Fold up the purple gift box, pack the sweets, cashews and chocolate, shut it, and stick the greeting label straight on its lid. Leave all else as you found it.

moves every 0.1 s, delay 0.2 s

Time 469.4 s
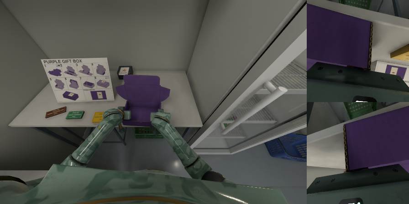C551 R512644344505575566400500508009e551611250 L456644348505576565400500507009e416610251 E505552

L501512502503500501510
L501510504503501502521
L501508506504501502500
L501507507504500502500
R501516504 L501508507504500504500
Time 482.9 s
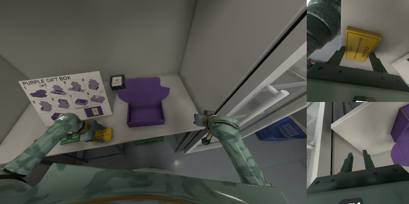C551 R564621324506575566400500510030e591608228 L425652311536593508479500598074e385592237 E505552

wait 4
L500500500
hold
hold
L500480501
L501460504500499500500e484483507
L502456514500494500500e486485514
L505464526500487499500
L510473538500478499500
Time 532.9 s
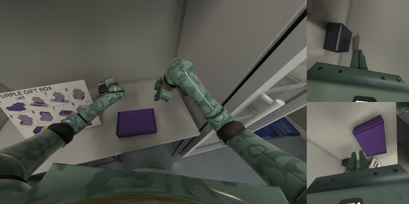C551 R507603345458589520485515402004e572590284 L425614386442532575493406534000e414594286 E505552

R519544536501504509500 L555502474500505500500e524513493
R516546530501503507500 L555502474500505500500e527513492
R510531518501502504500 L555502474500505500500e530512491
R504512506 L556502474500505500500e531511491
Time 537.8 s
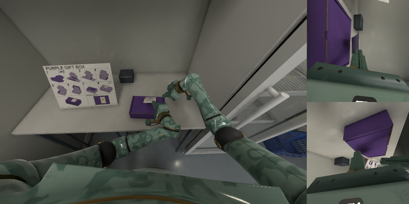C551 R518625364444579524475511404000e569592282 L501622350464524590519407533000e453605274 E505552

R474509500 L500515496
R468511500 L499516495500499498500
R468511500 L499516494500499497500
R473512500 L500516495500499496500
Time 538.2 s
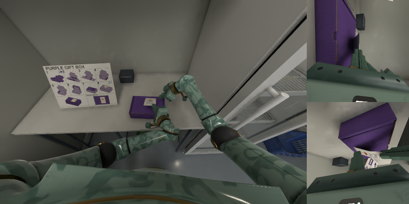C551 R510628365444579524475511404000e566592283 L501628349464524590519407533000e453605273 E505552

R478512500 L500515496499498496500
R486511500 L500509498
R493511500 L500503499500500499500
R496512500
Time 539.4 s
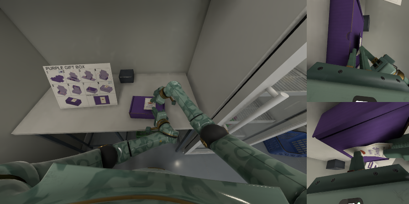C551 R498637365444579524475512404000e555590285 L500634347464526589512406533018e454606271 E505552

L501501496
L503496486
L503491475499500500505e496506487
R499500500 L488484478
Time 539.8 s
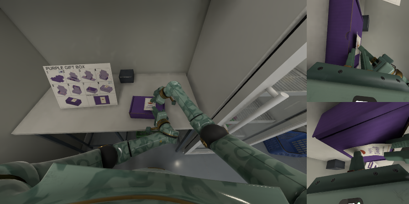C551 R498637365444579524475512404000e555590284 L501634345464526589512406533018e454607269 E505552

R499496502 L470480486499500501508
R500495513 L457477492
R501496522 L453475493501500500504
R501501517 L452475494e454499494
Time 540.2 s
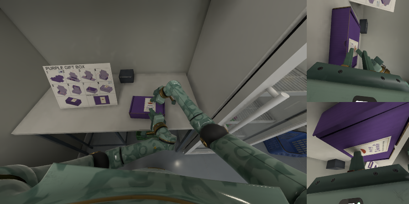C551 R498636367444579524475511404000e554588286 L491626338464527589513407534026e442610265 E505552

R501507507 L455476495e458497496
L472484496e474497497
L489494498500499501500
R501499498
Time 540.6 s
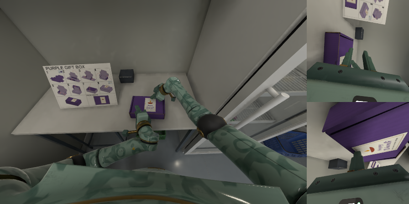C551 R498637372443579524475512404000e552583291 L474617335465527590513407533030e426609263 E505552

R501496496 L500500501
R500495487
R498498476
R498500470
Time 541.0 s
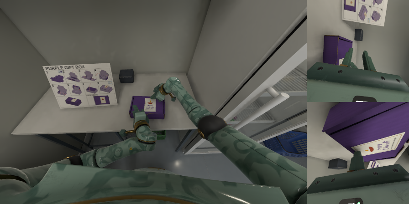C551 R498636371444579524475511404000e552584290 L474617335464527589513407534030e426609262 E505552

R499501471
R499505482
R499508493
R500506499
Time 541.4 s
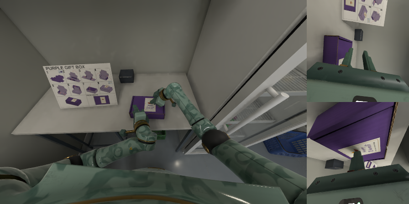C551 R497637359444579525474512404000e557595280 L474617336464527589513407533030e426609263 E505552

hold
R500499499
R500496498
R500495490
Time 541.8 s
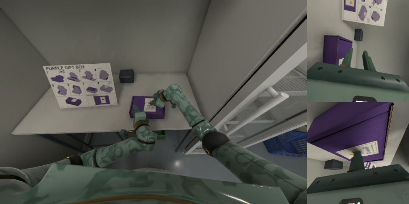C551 R497638359444579525475512404000e558595279 L474617336464527589513407533030e426609263 E505552

R500498483
R499503486
R499507495
R500506500
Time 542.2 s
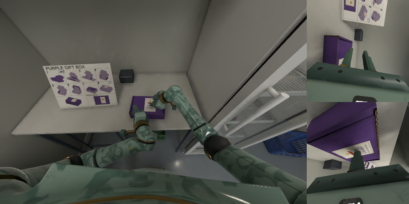C551 R497637354444579524475512404000e559598276 L474617336464527589513407533030e426609263 E505552

hold
R500499500
R500496498
R500495490
R499498482
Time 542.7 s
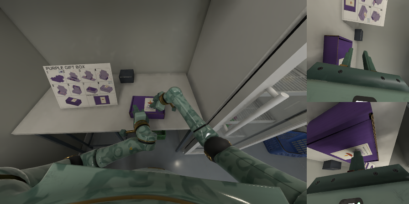C551 R497637354444579524475512404000e559598275 L474617336464527589513407533030e426609262 E505552

R499503486
R499507495
R500506500
hold
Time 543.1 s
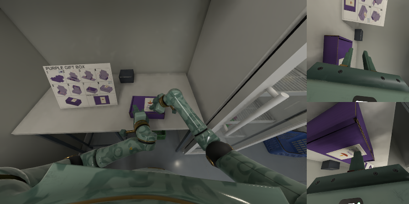C551 R497638349444579524475512404000e561601272 L474617336464527589513407533030e426609263 E505552

hold
R507489497
R515475493500500500510
R523468490500500500500e518503494
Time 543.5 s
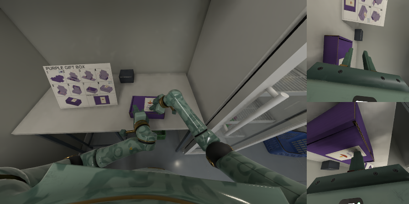C551 R497638349444579524475512404000e561601272 L474617336464527589513407533030e426609263 E505552

R529470486500500500520
R532472484
R535473483499500500510
R536474483
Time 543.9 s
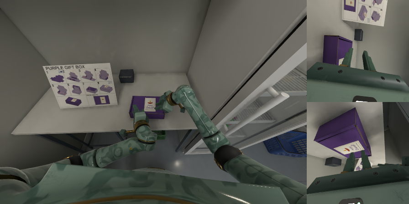C551 R507625344444579525474512404020e568602269 L474617336464527589513407533030e426609262 E505552

R534476484
R521485490500499500500
R507494496
Re498501500
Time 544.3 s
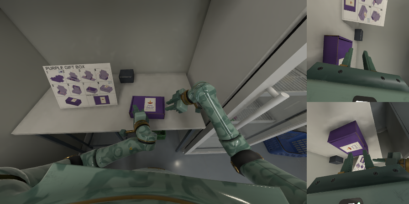C551 R522615337444579525474512404030e584601265 L474617336464527589513407533030e425609263 E505552

hold
hold
hold
hold
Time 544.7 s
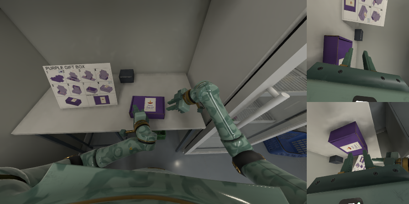C551 R522614337444579525475512404030e583601265 L474617336464527589513407533030e426609262 E505552

R501500500
hold
R501500500
hold
hold
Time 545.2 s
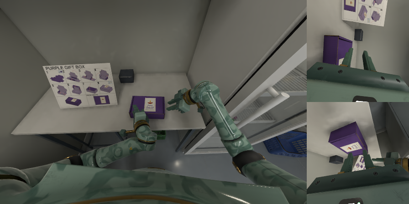C551 R522614337444579524475512404030e584601265 L474617336464527589513407533030e426609262 E505552

hold
hold
hold
hold
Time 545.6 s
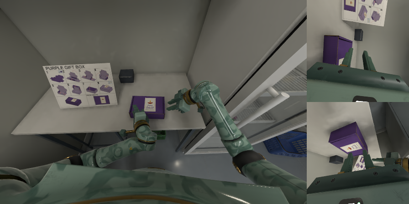C551 R522614337444579525475512404030e584601265 L474617335464527589513407533030e426609262 E505552

hold
hold
hold
hold
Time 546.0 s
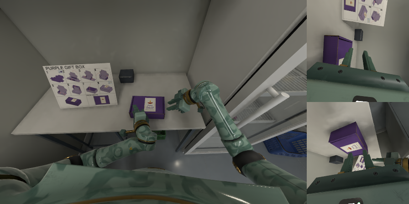C551 R522614337444579525475512404030e584601265 L474617335464527589513407533030e426609262 E505552

done
